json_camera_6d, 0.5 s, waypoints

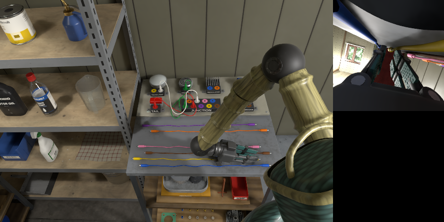R 366 194 1137, 97 21 12, 7 -74 67, 22. Base. Camera 1845, -9 -68 -73
{"arm": {"position": [0.366, 0.194, 1.137], "rotation": [-0.231, 0.645, 0.728, 0.070, -0.736, 0.674], "gripper": 0.022}, "base": [0.000, 0.000, 0.000]}

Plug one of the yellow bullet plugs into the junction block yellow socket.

{"arm": {"position": [0.366, 0.194, 1.138], "rotation": [-0.236, 0.645, 0.727, 0.070, -0.735, 0.675], "gripper": 0.000}, "base": [0.000, 0.000, 0.000]}
